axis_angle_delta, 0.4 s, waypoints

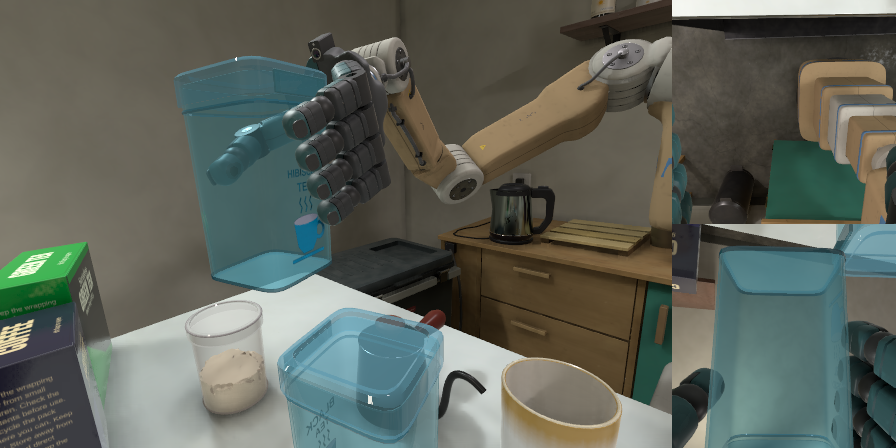R 756 -347 1195, 86 27 -43, -31 95 -1, 90, tips 0 -62 181, 43 54 184, 14 54 184, -14 54 184, -43 54 184. L 284 337 1274, 0 0 -100, 0 -100 0, 156, tips 0 97 180, 43 -93 183, 14 -93 183, -14 -93 183, -43 -93 183. Camera 928 -54 1211, -62 -75 -23, -76 64 -7

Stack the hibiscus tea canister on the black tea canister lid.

right position: 0.2 9.2 -0.2; rotation: 0.50 -0.15 0.85 0.2; gripper: 7.5; thumb: 0.0 1.0 0.0; index: 0.0 -0.5 0.0; middle: 0.0 -0.4 0.0; ring: 0.0 -0.4 0.0; little: 0.0 -0.4 0.0
left position: 0.0 0.1 0.0; rotation: -0.95 -0.30 0.08 0.2
